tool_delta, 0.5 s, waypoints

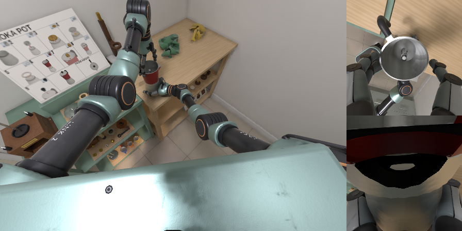R -157 625 545, -89 25 39, 40 0 92, 77, tips 0 -50 145, 12 43 147, -12 44 146. L -128 454 533, -3 100 1, 45 1 89, 109, tips 0 64 146, 12 -63 147, -12 -62 147. Base. Camera 1429, 0 88 47, 100 0 0

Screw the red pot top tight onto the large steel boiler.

R500500500500500500485t500527498i500495501m500469496 L500500512500500488472t500489500i500509501m500509501 B500500500
